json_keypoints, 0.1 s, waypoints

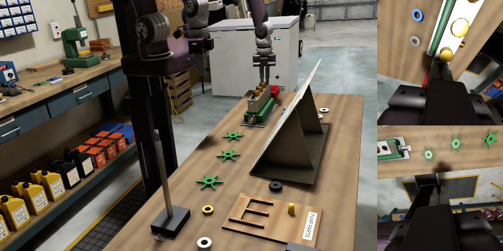R 279 -249 1078, 0 0 -100, 8 -100 0, 5. L 400 130 928, 0 0 -100, -98 -20 0, 12. Base. Camera 772 -1285 1385, -44 80 -40, 89 44 -11
{"right": {"points": [279.2, -249.5, 1198.0, 277.8, -236.7, 1078.0, 279.7, -261.9, 1077.9]}, "left": {"points": [400.1, 130.3, 1048.4, 384.7, 126.9, 928.4, 415.9, 133.1, 928.5]}, "base": [0.0, 0.0, 0.000]}

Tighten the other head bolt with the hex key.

{"right": {"points": [279.7, -250.1, 1197.8, 278.3, -239.5, 1077.9, 279.9, -259.5, 1077.8]}, "left": {"points": [400.2, 130.7, 1049.0, 391.4, 135.6, 929.0, 408.5, 125.3, 929.0]}, "base": [0.0, 0.6, 0.000]}
